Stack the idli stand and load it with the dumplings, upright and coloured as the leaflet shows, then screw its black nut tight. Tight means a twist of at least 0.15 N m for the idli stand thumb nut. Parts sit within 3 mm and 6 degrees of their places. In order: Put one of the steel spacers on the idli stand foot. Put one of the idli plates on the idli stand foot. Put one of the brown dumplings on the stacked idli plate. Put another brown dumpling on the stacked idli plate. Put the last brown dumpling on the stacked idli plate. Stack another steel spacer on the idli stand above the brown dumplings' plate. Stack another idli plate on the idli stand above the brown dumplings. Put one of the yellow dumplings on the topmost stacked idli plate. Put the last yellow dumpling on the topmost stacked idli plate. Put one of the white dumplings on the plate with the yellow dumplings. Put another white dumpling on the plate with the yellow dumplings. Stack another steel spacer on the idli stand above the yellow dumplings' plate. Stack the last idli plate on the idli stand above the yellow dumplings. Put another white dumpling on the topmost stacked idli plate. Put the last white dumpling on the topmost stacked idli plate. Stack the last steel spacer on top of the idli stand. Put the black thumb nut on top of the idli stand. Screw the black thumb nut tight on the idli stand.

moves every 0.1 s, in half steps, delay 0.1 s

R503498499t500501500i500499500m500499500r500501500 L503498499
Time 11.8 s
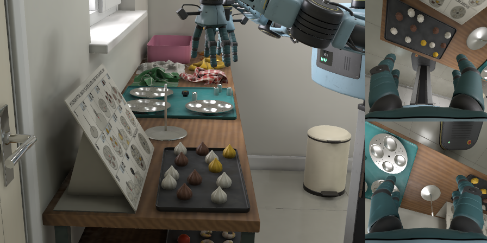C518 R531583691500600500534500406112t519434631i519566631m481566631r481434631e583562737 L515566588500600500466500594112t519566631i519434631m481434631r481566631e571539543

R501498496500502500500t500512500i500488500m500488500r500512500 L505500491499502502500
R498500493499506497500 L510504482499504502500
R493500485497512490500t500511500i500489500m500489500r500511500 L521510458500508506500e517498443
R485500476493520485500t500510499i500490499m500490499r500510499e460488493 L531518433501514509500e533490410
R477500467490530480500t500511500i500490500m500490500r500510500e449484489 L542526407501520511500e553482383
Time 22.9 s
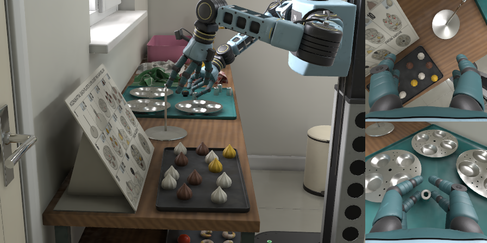C518 R511634769439557446433500574007t519488629i519511629m481516631r481484631e605560820 L502591621473594521562500579112t519566631i519434631m481434631r481566631e580554568

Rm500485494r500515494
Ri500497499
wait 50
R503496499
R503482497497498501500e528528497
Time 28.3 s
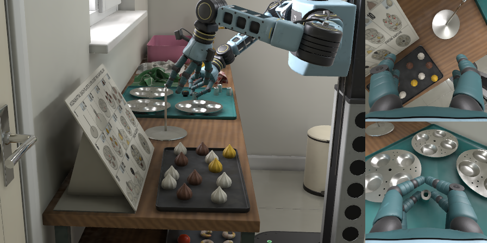C518 R511634769439558445433500574000t519491628i519505627m481516631r481484631e605559820 L502591621473594521562500579112t519566631i519434631m481434631r481566631e580554568

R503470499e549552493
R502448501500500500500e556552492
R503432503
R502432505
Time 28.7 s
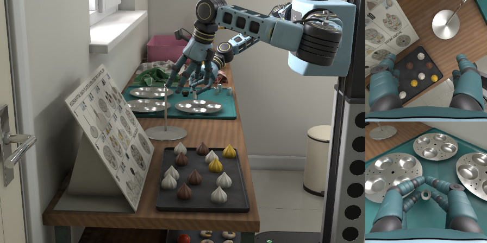C518 R511630769439557444432501574000t519491628i519505627m481516631r481484631e610565819 L502591621473594521562500579112t519566631i519434631m481434631r481566631e580554568

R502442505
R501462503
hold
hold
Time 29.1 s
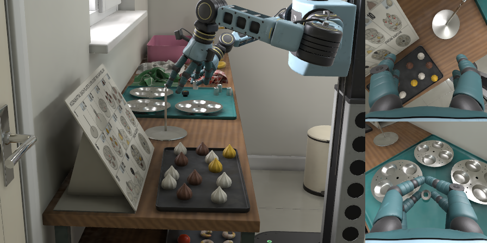C518 R511621770439558445433500574000t519491628i519505627m481516631r481484631e616568819 L502591621473594521562500579112t519566631i519434631m481434631r481566631e580554568

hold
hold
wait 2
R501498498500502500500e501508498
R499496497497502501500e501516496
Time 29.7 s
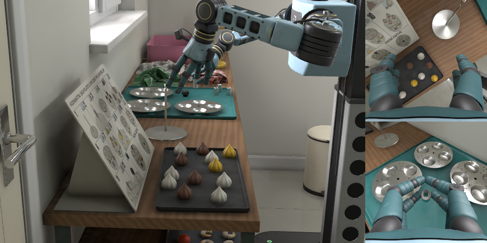C518 R511620770439558445433500574000t519491628i519505627m481516631r481484631e616568818 L502591621473594521562500579112t519566631i519434631m481434631r481566631e580554568

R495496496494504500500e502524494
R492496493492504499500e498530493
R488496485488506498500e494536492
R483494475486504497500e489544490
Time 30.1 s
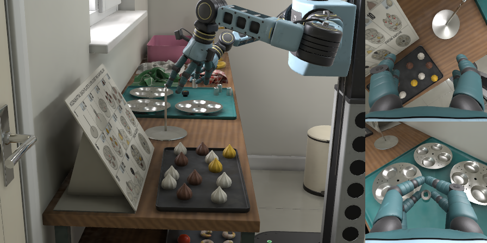C518 R510620769439556445434502575000t519491628i519505627m481516631r481484631e616571818 L502591621473594521562500579112t519566631i519434631m481434631r481566631e580554568

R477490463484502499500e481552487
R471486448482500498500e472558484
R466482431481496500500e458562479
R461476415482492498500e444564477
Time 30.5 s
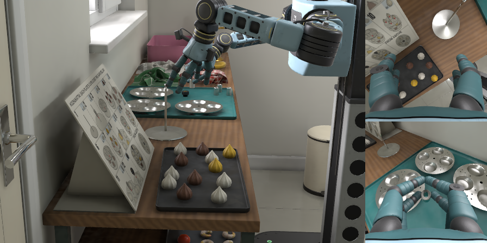C518 R507619765438553442436508576000t519491628i519505627m481516631r481484631e614578816 L502591621473594521562500579112t519566631i519434631m481434631r481566631e580554568

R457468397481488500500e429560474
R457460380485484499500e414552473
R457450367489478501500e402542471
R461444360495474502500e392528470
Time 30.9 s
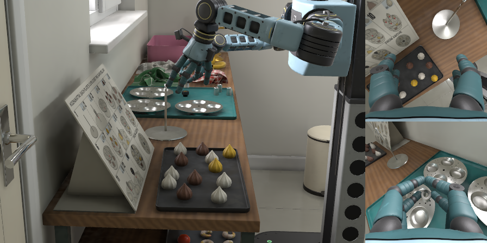C518 R501616752441548435433516572000t519491628i519505627m481516631r481484631e604588812 L502591621473594521562500579112t519566631i519434631m481434631r481566631e580554568

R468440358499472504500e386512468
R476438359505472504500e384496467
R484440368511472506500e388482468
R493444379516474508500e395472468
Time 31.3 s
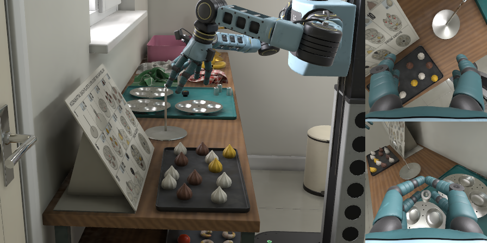C518 R495607728451546426423517561000t519491628i519505627m481516631r481484631e588591807 L502591621473594521562500579112t519566631i519434631m481434631r481566631e580554568

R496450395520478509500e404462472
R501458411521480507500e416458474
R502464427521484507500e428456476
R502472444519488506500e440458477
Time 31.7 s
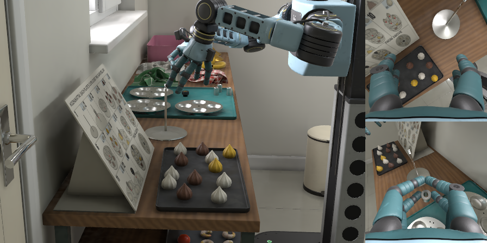C518 R494599710459551425415509552000t519491628i519505627m481516631r481484631e572586802 L502591621473594521562500579112t519566631i519434631m481434631r481566631e580554568

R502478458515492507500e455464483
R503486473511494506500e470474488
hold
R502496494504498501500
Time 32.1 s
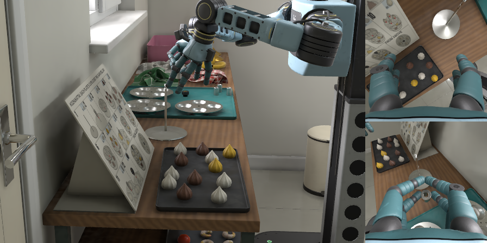C518 R494596702461556427412501548000t519491628i519505627m481516631r481484631e564580799 L502591621473594521562500579112t519566631i519434631m481434631r481566631e580554568

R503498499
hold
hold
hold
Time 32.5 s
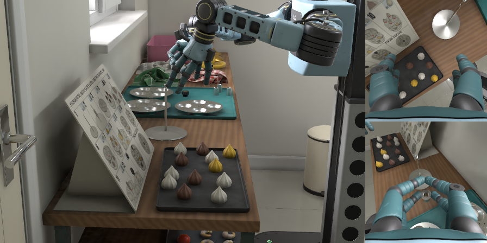C518 R494595701462558428412500547000t519491628i519505627m481516631r481484631e563579799 L502591621473594521562500579112t519566631i519434631m481434631r481566631e580554568

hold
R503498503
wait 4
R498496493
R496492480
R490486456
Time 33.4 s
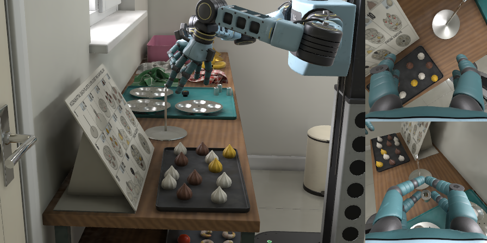C518 R494595701462557428412500547000t519491628i519505627m481516631r481484631e563579799 L502591621473594521562500579112t519566631i519434631m481434631r481566631e580554568

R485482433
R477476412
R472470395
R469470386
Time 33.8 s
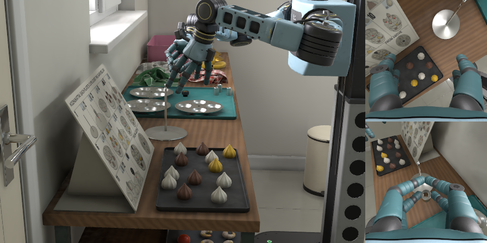C518 R492593693462558428412500547000t519491628i519505627m481516631r481484631e557580792 L502591621473594521562500579112t519566631i519434631m481434631r481566631e580554568

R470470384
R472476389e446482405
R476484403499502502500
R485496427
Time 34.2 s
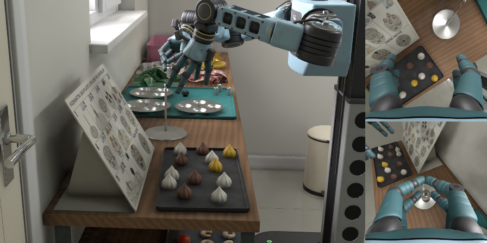C518 R487589675462558428412501547000t519491628i519505627m481516631r481484631e547578777 L502591621473594521562500579112t519566631i519434631m481434631r481566631e580554568

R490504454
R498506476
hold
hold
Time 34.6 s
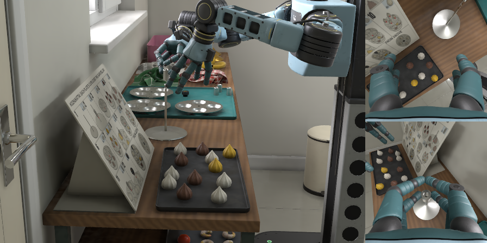C518 R484589665462558428412500547000t519491628i519505627m481516631r481484631e544577769 L502591621473594521562500579112t519566631i519434631m481434631r481566631e580554568

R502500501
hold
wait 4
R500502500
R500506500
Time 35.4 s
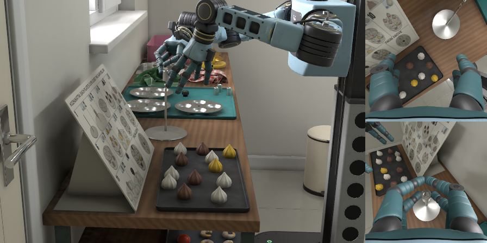C518 R484589665461557428412500547000t519491628i519505627m481516631r481484631e544577768 L502591621473594521562500579112t519566631i519434631m481434631r481566631e580554568

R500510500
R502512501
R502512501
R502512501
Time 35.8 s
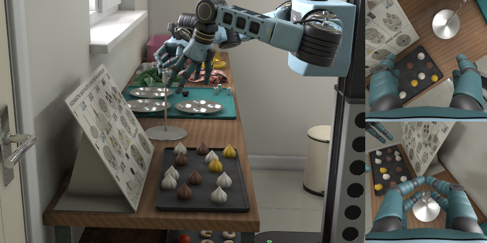C518 R484591665461557428412500547000t519491628i519505627m481516631r481484631e544578768 L502591621473594521562500579112t519566631i519434631m481434631r481566631e580554568

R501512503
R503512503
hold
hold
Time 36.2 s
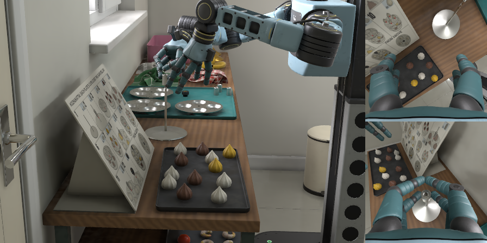C518 R484593665461557428412500547000t519491628i519505627m481516631r481484631e544579768 L502591621473594521562500579112t519566631i519434631m481434631r481566631e580554568

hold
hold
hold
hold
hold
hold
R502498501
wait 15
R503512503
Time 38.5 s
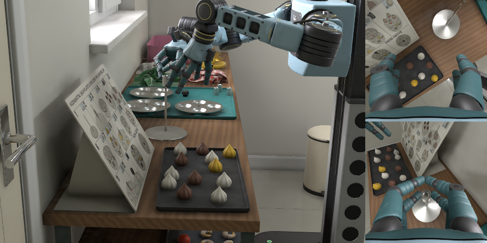C518 R484594665461557428412500547000t519491628i519505627m481516631r481484631e545579768 L502591621473594521562500579112t519566631i519434631m481434631r481566631e580554568

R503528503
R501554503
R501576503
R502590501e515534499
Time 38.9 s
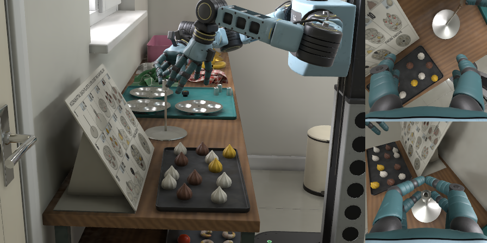C518 R484597665461557428412500547000t519491628i519505627m481516631r481484631e545581768 L502591621473594521562500579112t519566631i519434631m481434631r481566631e580554568

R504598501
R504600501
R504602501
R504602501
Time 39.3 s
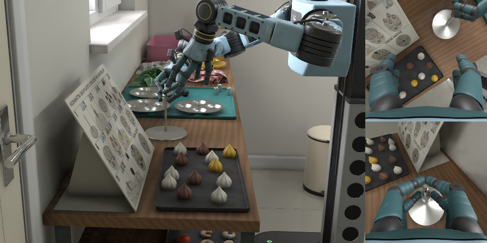C518 R484614665461557428412500547000t519491628i519505627m481516631r481484631e548587768 L502591621473594521562500579112t519566631i519434631m481434631r481566631e580554568

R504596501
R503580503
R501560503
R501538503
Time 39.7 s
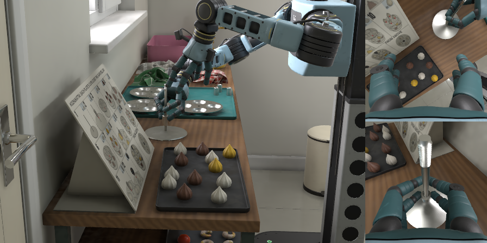C518 R484628664461557428412500547000t519491628i519505627m481516631r481484631e551593766 L502591621473594521562500579112t519566631i519434631m481434631r481566631e580554568

Ri500498499
Rt500497501i500503501m500491496r500509496
Rt500489503i500513503m500502499r500498499
Rt500484503i500520504m500509500r500491500
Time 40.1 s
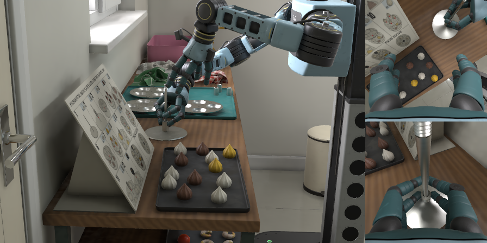C518 R484632665461557428412500547000t519490628i519506627m481516631r481484631e552594765 L502591621473594521562500579112t519566631i519434631m481434631r481566631e580554568

Rt500486503i500519504m500510501r500490501
Rm500509501r500491501
Ri500506501m500504501r500495501
Rt500499500r500498500
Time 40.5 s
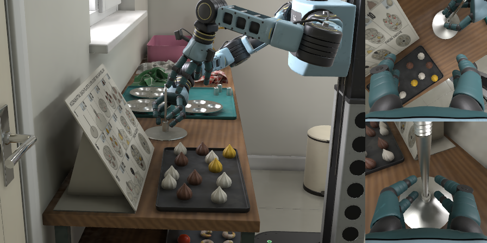C518 R484632665461557428412500547032t519475631i519524631m481525631r481475631e552594765 L502591621473594521562500579112t519566631i519434631m481434631r481566631e580554568

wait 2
R509494511 L504502512499504502500t500496501i500506502m500506502r500494502
R515490524e506494527 L507506528501506503500t500484505i500525506m500525506r500475506
R526484543e511494548 L513516555503510503500t500494502i500509503m500509503r500491503
R532482555e517492561 L519524580505514504500t500482503i500528503m500528503r500471503
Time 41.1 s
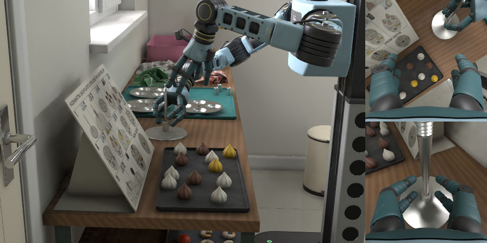C518 R485631666461557428412500548035t519474631i519526631m481526632r481473631e552594767 L503591622473594522563500578106t519562633i519440633m481440633r481560633e580554568

R532484555500498500500 L522534603507518504500t500502499i500499499m500499499r500501499
R527486551502496501500t500494500i500505500m500505500r500495500 L528540617507520504500t500488501i500520500m500520500r500480500
R526490560504492499500t500483500i500517500m500517500r500483500 L528542628509522505500t500512496i500482495m500482495r500519495
R530492578508490496500t500472500i500529500m500528500r500472500 L530542630511524506500
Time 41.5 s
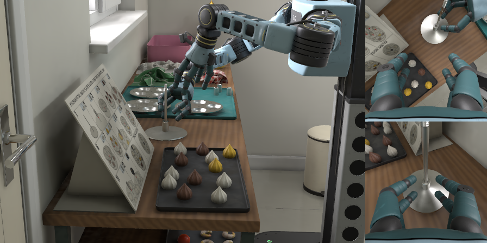C518 R489629674461557428412500547037t519473631i519527631m481527632r481473631e555593776 L505596636473593526569499572081t519552635i519455636m481455636r481545636e575555570

R537492601512486496500t500470500i500532500m500532500r500469500 L528542634511524506500
R543490620515482494500t500479499m500523499 L530542635511524506500
R548490632516478495500t500489499i500513499 L532544636511524506500e428522550
R548488637516478495500 L533544634511524506500e429522554
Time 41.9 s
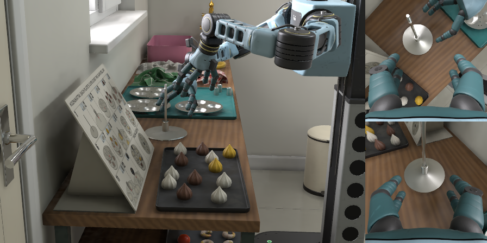C518 R493628687466562429409499542099t519442632i519557632m481557632r481443632e559590787 L508602656474591534577498563106t519562631i519440632m481440632r481561632e566558574

R550490639515478494500 L531544633510524508500
R550490639515478493500 L531544633510524508500i500499500m500499500
R550490639517476493500 L529544632510524508500
R550490638517476493500 L529544632511524506500
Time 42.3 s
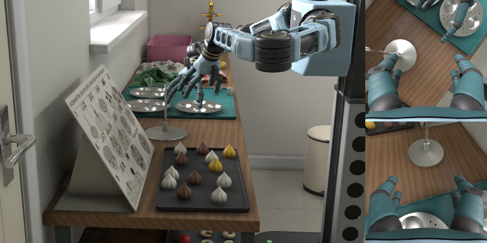C518 R500627706474568431406497533108t519438631i519562631m481561631r481439631e568583801 L512609674476588540584498554107t519562631i519439631m481439631r481562631e554562583

R550490638517476493500 L529544632509524505500
R550490638517478493500 L529544632511524506500
R550494638517478493500e556454540 L528548628510524508500
R550498633515478494500e555454536 L528552624510522508500
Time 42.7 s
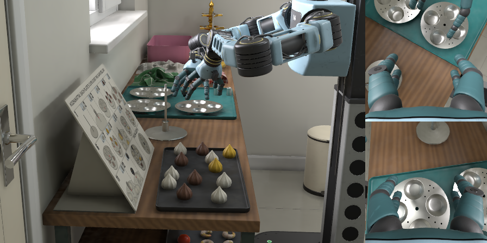C518 R507626728484574435402498521108t519438631i519562631m481561631r481438631e578577810 L516615695479586547590498543108t519562631i519438631m481438631r481562631e544568597

R545510623515480494500 L524560610508520507500
R539522608512482496500 L521564594507516504500
R529532577510486495500 L516560565505512504500e490530556
R519534549 L511548537
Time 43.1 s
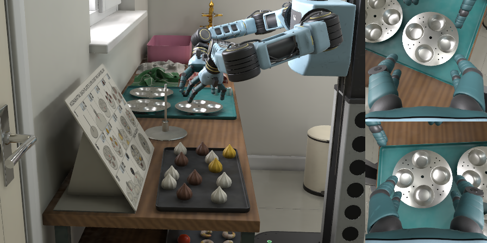C518 R514627750493580440400499510108t519438631i519562631m481561631r481438631e587570815 L520625716483583553595500531108t519562631i519438631m481438631r481562631e539575611

R511526523 L506530515
L503516503
hold
R503500499502500501500
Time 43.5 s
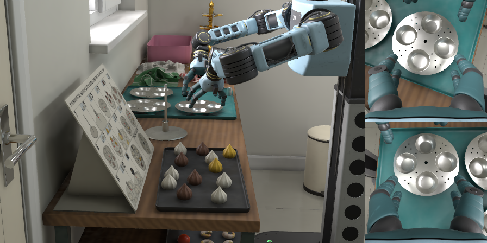C518 R516631757497581442400500506108t519438631i519562631m481561631r481438631e588570816 L521631721484582555596500528108t519562631i519438631m481438631r481562631e538577615

hold
hold
hold
hold
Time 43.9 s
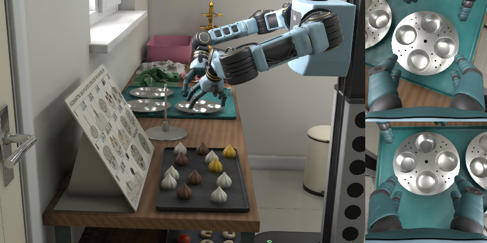C518 R517632757497582443400500506108t519438631i519562631m481561631r481438631e588570816 L521632721484582555596500528108t519562631i519438631m481438631r481562631e538577615

hold
L501498498
R499498496
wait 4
R501512496 L500512500502500501500
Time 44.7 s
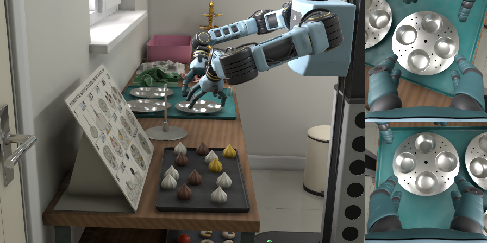C518 R516632756497582443400500506108t519438631i519562631m481561631r481438631e588570816 L521632721484582555596500528108t519562631i519438631m481438631r481562631e538577615

R501526496 L497524501
R501534496 L499534502
R501536498 L500534500
R501528496 L501528498
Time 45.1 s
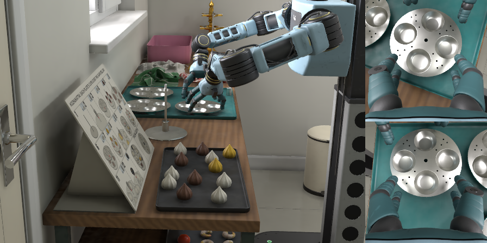C518 R516635756497582443400500506108t519438631i519562631m481561631r481438631e587572815 L520635721484582555596500528108t519562631i519438631m481438631r481562631e538579615

R501520492 L501520498
R500510487 L501512503
R499504483 L500506506
R500500481 L499502510
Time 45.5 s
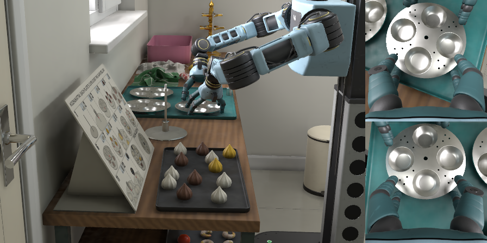C518 R516639755497582443400500506108t519438631i519562631m481561631r481438631e587573815 L520639721484582555596500528108t519562631i519438631m481438631r481562631e539581616

R500500481 L498500512
R501498484 L498498512
R501498484 L498498512
R501498484 L499496510
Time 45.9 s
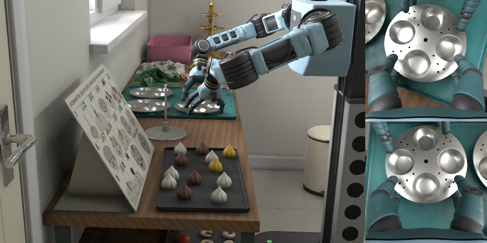C518 R516639753497582443400500506108t519438631i519562631m481563631r481438631e586574814 L520639723484582555596500528108t519562631i519438631m481436631r481562631e539581618

L501496509m500503501r500499500
L502496507m500505501
Rm500496502 Lm500506502
Rm500495502r500503501 Lm500507502r500498501
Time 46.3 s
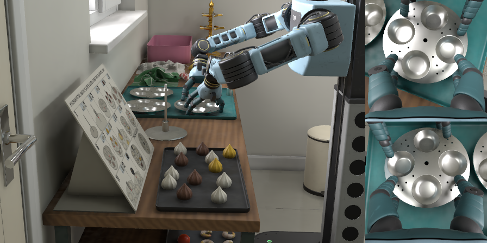C518 R516639752496582443400500506108t519438631i519562631m481565630r481436630e585574814 L519639724483582555596500529108t519562631i519438631m481434630r481564630e538581619

Rm500494502 Lm500508502r500497501
Rr500504501 Lm500509503
Rm500493502 Lm500509503
R503496492m500493502r500505501 L501496503m500509503r500496501
R503484492 L501484503m500510503
R503468492m500492503r500505502 L501466503r500495502
R503438492r500506502 L503436503m500511504
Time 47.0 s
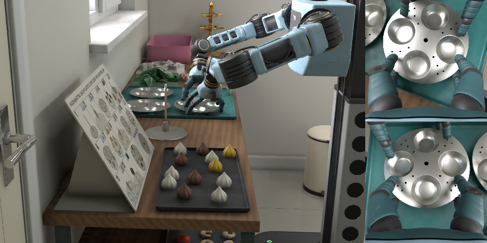C518 R516638752496582443400500506108t519438631i519562631m481564630r481436630e585574814 L519639724483582555596500529108t519562631i519438631m481435630r481564630e538581619

R503410492 L504410501m500512504
R503390492i500500499m500491502r500506502 L502388501r500494502
R500378487m500491502 L501376498m500512503r500494502
R496374480r500507502 L498372489m500512503r500493502
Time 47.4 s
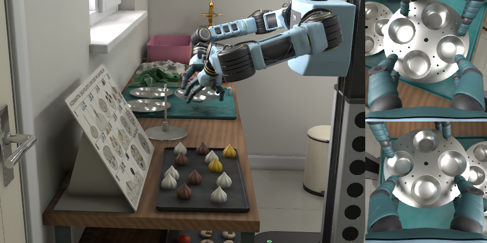C518 R516625752496582443400500506108t519438631i519562631m481563631r481436630e587570815 L519625724483582555596500529108t519562631i519438631m481436631r481564631e537576618

R492374468 L491372478m500512503
R484382448r500507503e454484486 L484380459m500512503r500492502
R477392431i500500501r500507503 L477390444m500512503
R470408414m500492503 L469408424r500492502
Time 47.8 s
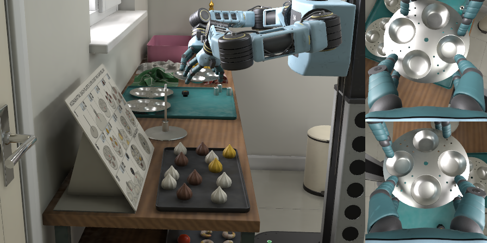C518 R514608749496582443400500506108t519438631i519562630m481562631r481437630e584567815 L518609721483582555596500529108t519562631i519438631m481437631r481564631e535567615

R463426399r500508503 L463426409m500513503r500492502
R458446388r500508502 L458446399
R455464379 L455462392500500500500r500491502
R453478376r500508502 L452478386m500514504
